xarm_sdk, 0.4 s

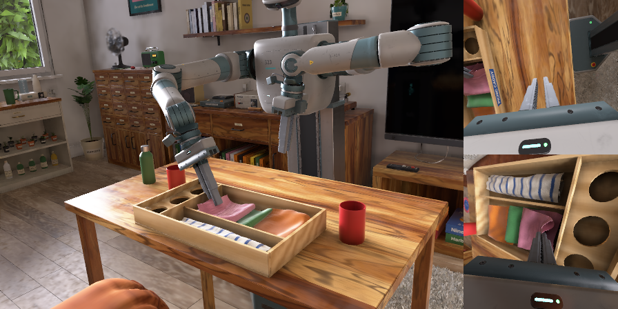R 711 118 41, 5 48 -88, 2 -88 -48, 2. L 439 170 132, 0 -17 -99, -100 0 0, 16. Base. Camera 1425 802 460, -73 -63 -28, -64 77 -6
right.set_servo_cartesian([711.1, 118.0, 40.9, -151.2, -3.1, -0.2])
right.set_gripper_position(15)
left.set_servo_cartesian([439.1, 170.2, 132.1, -179.9, -9.7, -90.0])
left.set_gripper_position(107)
base.move(0.0, 0.0, 0.0)

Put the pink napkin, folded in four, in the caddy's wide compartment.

right.set_servo_cartesian([711.2, 117.9, 42.3, -151.2, -3.1, -0.2])
right.set_gripper_position(95)
left.set_servo_cartesian([439.0, 170.6, 132.0, -179.9, -9.7, -89.9])
base.move(0.0, -0.1, 0.0)
